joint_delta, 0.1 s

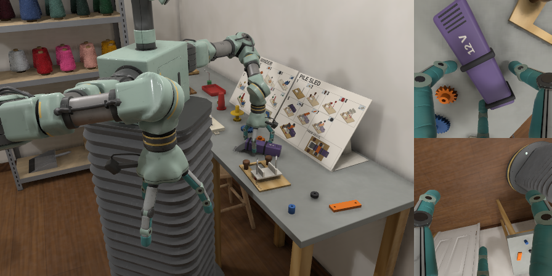R joints 6 101 6 114 -115 119 75, 327 -484 291, 0 0 -100, 0 100 0, 142, tips 0 -82 147, 71 41 147, -71 41 147. L joints 91 74 -125 132 -136 77 -45, 302 350 33, 0 0 -100, 5 -100 0, 93, tips 0 54 146, 47 -27 147, -47 -27 147. Torso joints 410. Base. Camera 624 -986 732, -34 83 -44, 93 37 -3

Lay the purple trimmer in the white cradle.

L506490503489522505484501i499499500m500500500 B500500500
